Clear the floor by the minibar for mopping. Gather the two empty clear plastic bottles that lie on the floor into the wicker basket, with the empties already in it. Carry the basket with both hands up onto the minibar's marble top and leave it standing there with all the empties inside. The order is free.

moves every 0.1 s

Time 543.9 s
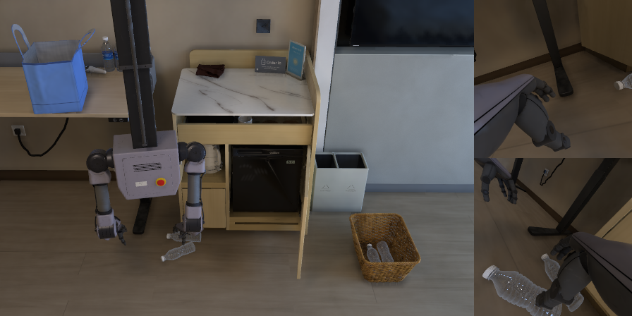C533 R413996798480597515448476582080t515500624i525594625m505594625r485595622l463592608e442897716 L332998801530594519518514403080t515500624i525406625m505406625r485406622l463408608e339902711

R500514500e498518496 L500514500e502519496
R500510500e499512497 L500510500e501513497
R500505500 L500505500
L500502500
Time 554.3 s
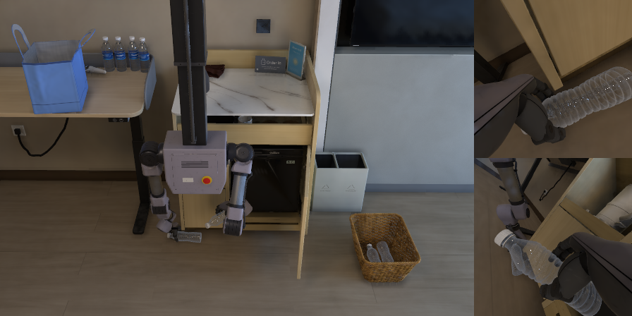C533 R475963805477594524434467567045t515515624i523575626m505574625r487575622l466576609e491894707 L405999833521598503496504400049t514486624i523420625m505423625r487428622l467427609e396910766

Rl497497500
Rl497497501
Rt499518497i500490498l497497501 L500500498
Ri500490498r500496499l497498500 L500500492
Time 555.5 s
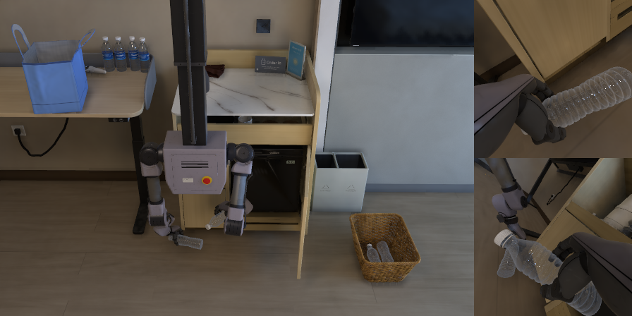C533 R474964805476595520426469560045t515515624i523575625m505575625r487575622l466577609e493896709 L410999815521598502473508404049t515486624i523420625m505424625r487429622l467427609e396909740

R497500499499491500500l497497500 L515473494504519498500
R497500497498491500500r500497500l497497500 L515472494505519498500
R497500497498491499500i500490498l497498500 L515472494505519498500
R497500498499491499500i500490498l497498500 L514472496505519497500
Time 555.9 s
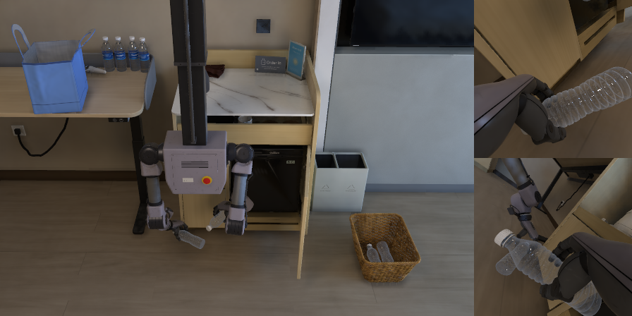C533 R472964803475596515418471550046t515515624i523576625m505574625r487575622l466576609e494898712 L416999813524597502448514416049t515486624i523421625m505424625r487429622l467427609e396907733

R497500498499490500500i500490498r500496499l497497500 L513471498505519497500
R497500499498490500500t500518497l497497500 L513471499505520498500
R498500498498491499500l497497500 L514471499505519498500
R498500498499491499500l497497500 L514470499505519497500
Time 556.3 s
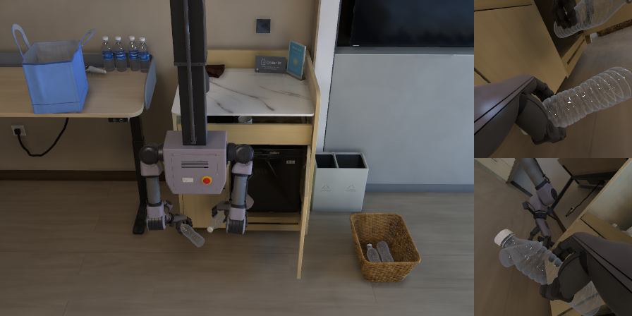C533 R471964803474596510412472539045t515514624i523575625m505574625r487575622l466576609e494900716 L422992812527596502428522435049t515486624i523421625m505424625r487429622l467427609e396906730

R497500497499491500500l497497500 L513470499505519497500
R497500498499491500500l496497500 L512470499505519498500
R498499498498491500500l496497500 L513469500506519498500
R499499498498491500500l496497500 L513469500506519497500
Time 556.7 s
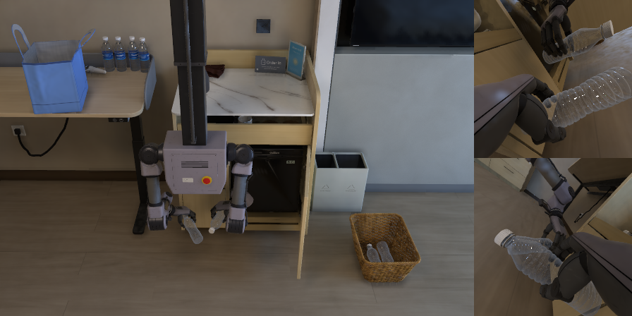C533 R470964801473596505408473527045t515515624i523575625m505574625r487575622l466576609e495902720 L427979811530595502413528459049t515486624i523421625m505424625r487429622l467427609e397906730

R499499498499490500500l496497500 L513468499506519497500
R498500498499491499500l496497500 L512469498506518497500
R498500497498491499500l496497500 L511470498506518497500
R498499497498491500500l496497501 L510471497506518498500
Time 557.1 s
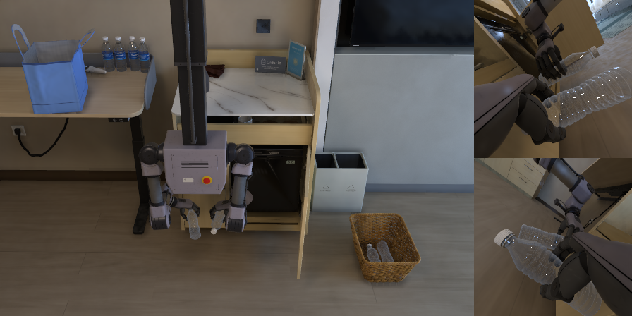C533 R469964800474597499404474515045t515515624i523575625m505574625r487575622l466576609e494904724 L432965810534594503407534486049t515486624i523421625m505424625r487429622l467427609e401907732

R499499499499492500500l496497501 L508474497505515498500
R500499500499495500500t499518497l496497500 L506482498503511498500
R500500499499497500500l496498500 L504489499502507498500
Ri500491499l496498500 L502495499501504499500
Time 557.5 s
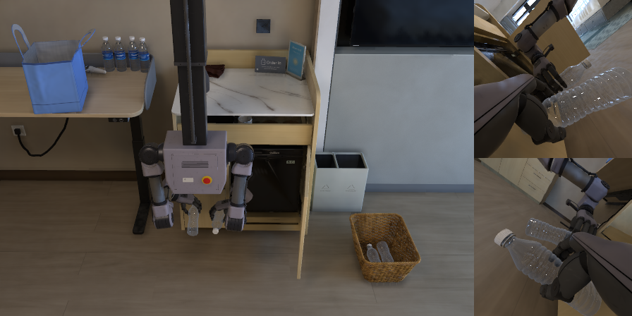C533 R469963800474596496404474507045t515515624i523575625m505574625r487575622l466576609e493905727 L435957809536593503407536505049t515486624i523421625m505424625r487429622l467427609e404907734

R499500499i500491499l496498500
Rr500497500l496497500
Rt500517497i500491498l496497500
Ri500491498l496497500 L500500501 B499500500
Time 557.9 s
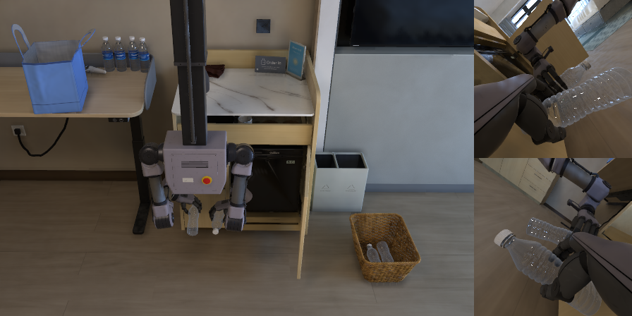C533 R469963799474596496404474507045t515515624i523575626m505575625r487576622l466577609e493905727 L435957809537593502407537506049t515486624i523421625m505424625r487429622l467427609e404907735

Ri500491498r500496499l496497500 B495498500
Ri500491499l496497500 B487495499
Ri500491499l496497500 B478492499
Ri500491499l496497500 B468489498
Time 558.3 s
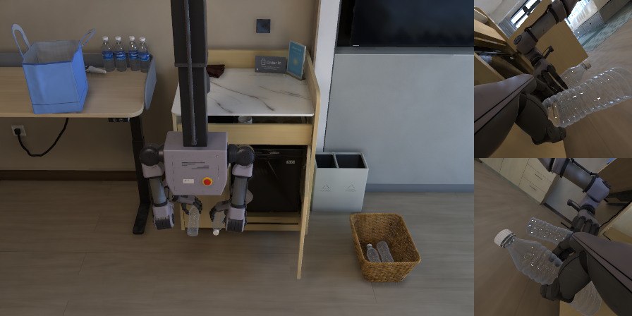C533 R470963796474596496404474507045t515515624i523575625m505575625r487575622l466577609e495905722 L437956806537593503407536506049t515486624i523421625m505424625r487429622l467427609e406907730

Rt501517498i500491499l496497500 B461486498
Ri500491499l496497500 B453483498
Ri500491498l495497500 B448480498
Ri500490498l495497500 B442479497
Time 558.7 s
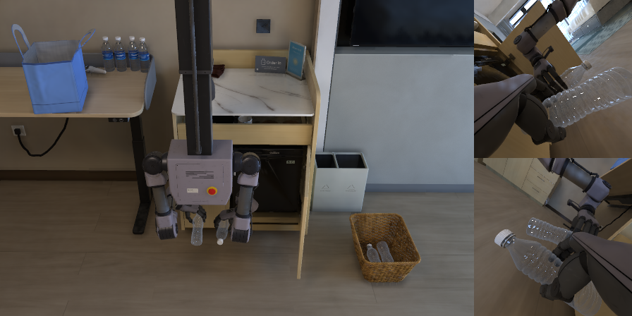C533 R477963776474596496404474507045t515515624i523576626m505575625r487575622l466576609e501905703 L444957786537593502407536507049t515486624i523421625m505424625r487429622l467427609e412907712

Ri500490498l495497500 B438477497
Rt500518497i500491498l495497500 B435476497
Rl495497500 B433476497
Ri500491499l495497500 B432476496
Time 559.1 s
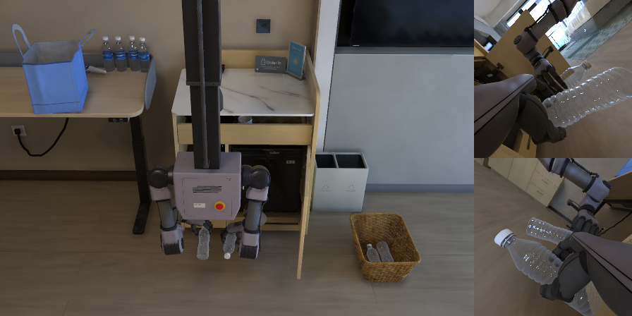C533 R488963748474596496404474508045t515515624i523575625m505574625r487575622l466576608e510905675 L454957758537593502407537507049t515486624i523421625m505424625r487429622l467427609e421907685

Ri500491499l495497501 B431475496
Ri500490499l495497501 B435476497
Ri500490498l495497500 B437477497
Ri500490498l495498500 B442479497
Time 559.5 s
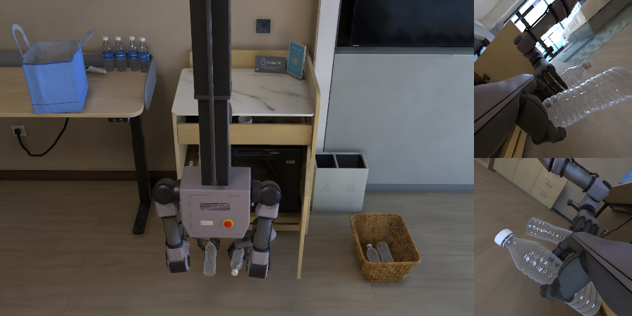C533 R497963719474596496404474509045t515515624i523576625m505575625r487575622l466576609e519905646 L464957730537593501407537508049t515486624i523421625m505424625r487429622l467427609e430907657

Ri500490498l495498500 B446480497
Ri500491499l495497500 B451482498
Ri500491499l495497500 B456484498
Ri500491499l495497500 B464487498
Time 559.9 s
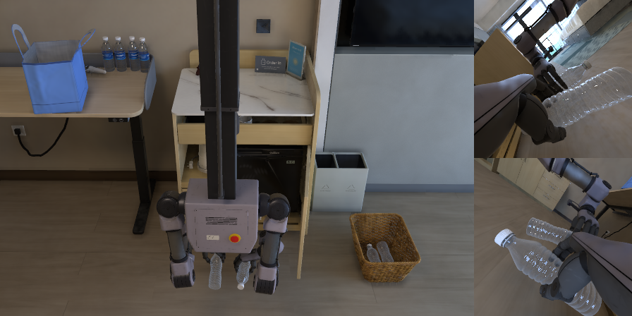C533 R505963698474596496404474510045t515515624i523576625m505575625r487575622l466576609e526905625 L471957709537593501407537509049t515486624i523421625m505424625r487429622l467427609e437907636

Ri500490498l495497500 B473490499
Ri500490498l495497500 B481493499
Ri500490498l495497500 B490496500
Ri500491499l495497500 B497497499
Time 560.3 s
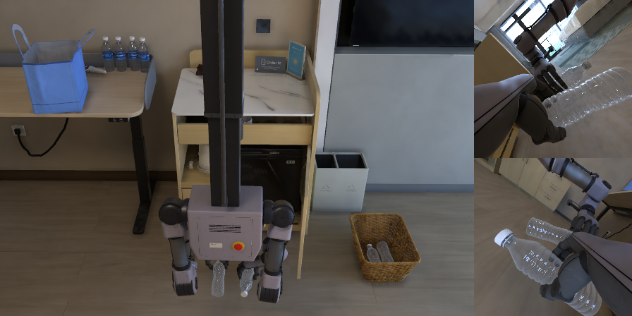C533 R508963688474596496404474510045t515515624i523575625m505574625r487575622l466576609e529905615 L474957699537593501407537509049t515486624i523421625m505424625r487429622l467427609e440907627

Ri500491499l495497500 B500493497
Ri500491499l495497500 B499485495
Rt499517497i500490498l495497500 B498476492
Ri500490498l495497500 B498468489
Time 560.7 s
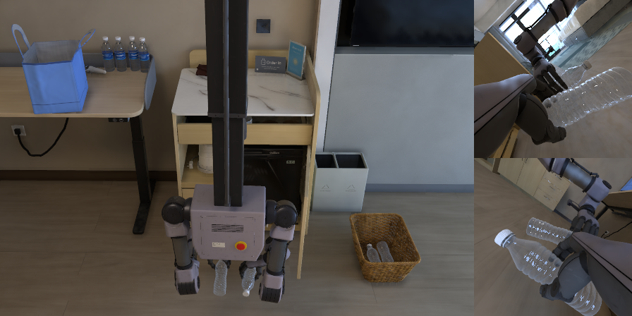C533 R512963689474596497404474512045t515515624i523576626m505575625r487575622l466576608e534905614 L479957700537593501407536511049t515486624i523421625m505424625r487429622l467427609e445907627

Ri500490498l495497500 Lt503482497 B497460486
Ri500491499l495497500 B497453484
Ri500491499l495497501 B496447482
Ri500491499l495497501 B496442480
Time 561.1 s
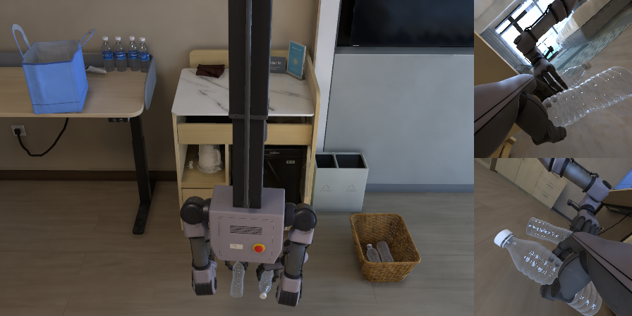C533 R535963685474596498405474516045t515515624i523575626m505574625r487575622l466577609e552905610 L502957698537593499408536515049t515486624i523420625m505424625r487429622l467427609e464907627

Ri500491499l495497500 B495437478
Ri500491499l494498500 B495433477
Rt500517498i500491498l494497500 B495431476
Ri500491498l494497500 B495428475
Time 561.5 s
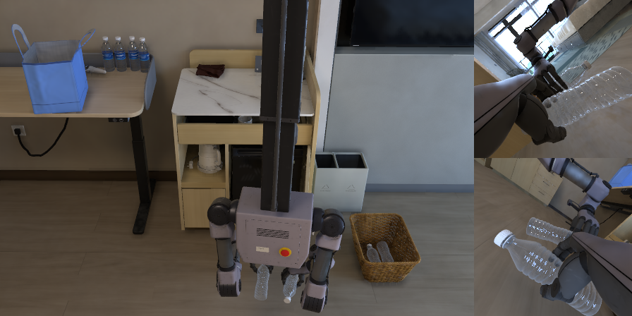C533 R565963677474596500406474522045t515515624i523575626m505575625r487575622l466577609e577905602 L534957692537593496409537521049t515486624i523420625m505424625r487429622l467427609e491907624

Ri500491498l494497500 B494427474
Ri500491499l494497500 B494426474
Ri500491499l494497500 B495428475
Ri500491499l494497500 B495429475
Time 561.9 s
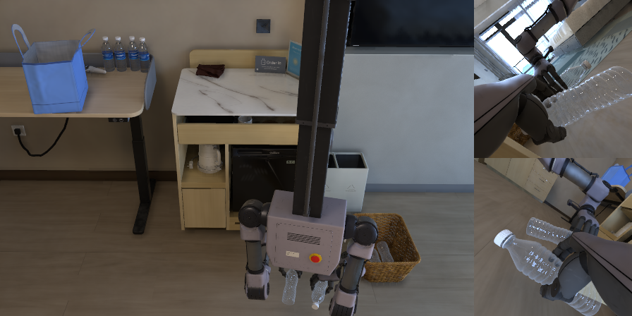C533 R599963667474596502408474529045t515515624i523575626m505574625r487575622l466577609e605905590 L569957684536593494411537528049t515486624i523420625m505424625r487429622l467427609e521907619

Rt501518497i500491498l494497500 B495434477
Ri500491498l494497500 B495436478
Ri500491498l494497500 B496441480
Ri500491499l494497500 B496447481
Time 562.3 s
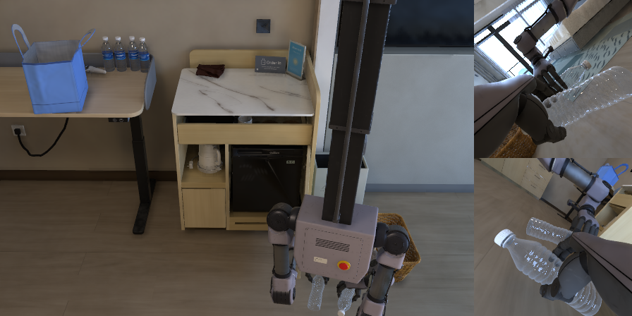C533 R628963655474596504410474535045t515515624i523576625m505575625r487575622l466576608e629905579 L599957675536593491413537533049t515486624i523420625m505424625r487429622l467427609e546907613

Ri500491499l494497500 B497453483
Ri500491499l494496500 B497459486
Ri500490499l494496501 B498467489
Ri500490499l494496501 B498475491
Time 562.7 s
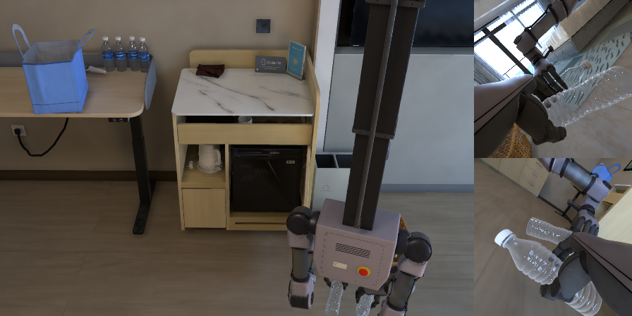C533 R647963647474596505412474539045t515515624i523576626m505575625r487575622l466576608e644905570 L619957667535593490415537537049t515486624i523420625m505424625r487429622l467427609e563907609

Ri500490498l494497500 B499483494
Ri500490498l494498500 B500491497
Ri500491498l493498500 Lt501483498 B502496500
Ri500491499l494497500 B507495504
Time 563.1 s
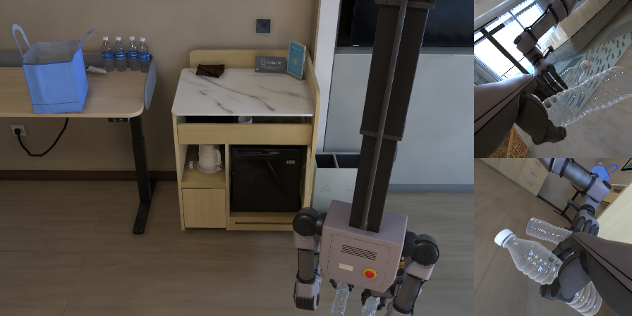C533 R652963644474596505412474540045t515515624i523576626m505575625r487575622l466577609e648905568 L623957665535593489415537538049t515486624i523420625m505424625r487429622l467427609e568907607

Ri500491499l494497500 B515490508
Ri500490499l494497500 B523484513
Ri500490498l494497500 B530478516
Rt500517498i500490498m500496499l494497500 B537473520
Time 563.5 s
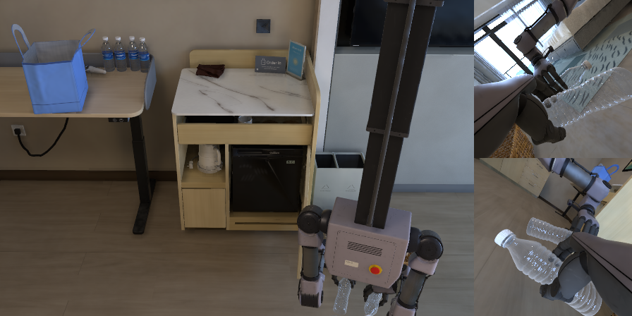C533 R657963651474596504411474537045t515515624i523576626m505575625r487575622l466576608e658905575 L629957671536593491414537535049t514486624i523420625m505424625r487429622l467427609e576907612

Ri500490498l494497500 B543470524
Ri500491499l494497500 B548467527
Rt500518497i500491498m500497499l494497500 B551464529
Ri500491498l494497500 B555462530
